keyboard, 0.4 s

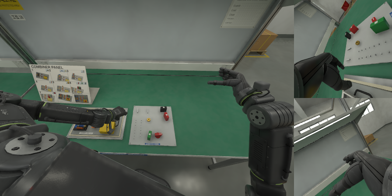R 279 267 336, -65 26 71, 72 -9 69, 81, tips 13 -10 103, 18 89 104, 3 90 105, -11 90 102, -24 88 86. L -161 597 336, -10 96 27, -78 9 -62, 24, tips 12 -14 105, 12 -64 105, 6 -37 62, -8 -34 55, -19 -34 49. Base. Camera 1549, 0 77 64, 100 0 0

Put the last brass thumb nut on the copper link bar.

L> d86 f5 w12 k6 q11 l4 x1 little 1 1 1
